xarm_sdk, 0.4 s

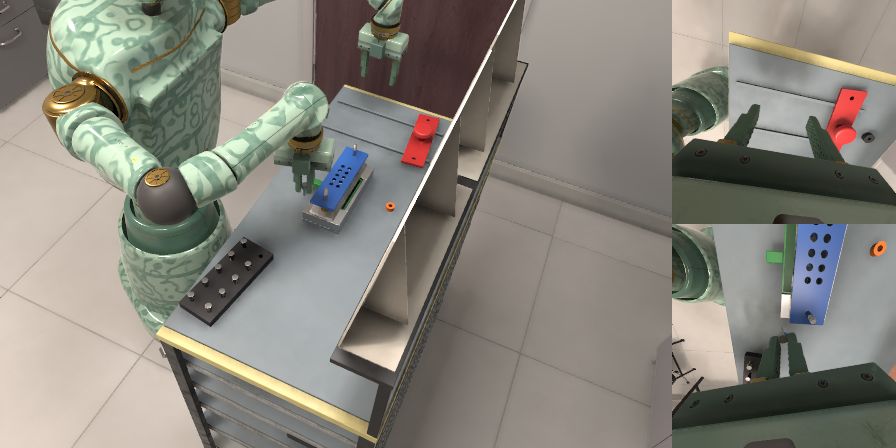R 489 -94 133, 0 0 -100, 96 28 0, 12. L 484 332 129, -1 -1 -100, 100 -1 -1, 65. Base. Camera 845 -808 984, -23 59 -77, 91 41 4
right.set_servo_cartesian([489.2, -94.4, 133.3, -179.9, 0.1, 106.4])
right.set_gripper_position(91)
left.set_servo_cartesian([484.2, 332.3, 129.0, -179.7, 0.5, 89.4])
left.set_gripper_position(505)
base.move(0.0, 0.0, 0.0)

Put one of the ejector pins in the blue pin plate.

right.set_servo_cartesian([512.1, -0.7, 145.8, -180.1, -0.1, 103.0])
right.set_gripper_position(69)
left.set_servo_cartesian([484.3, 332.3, 128.8, -179.7, 0.5, 89.4])
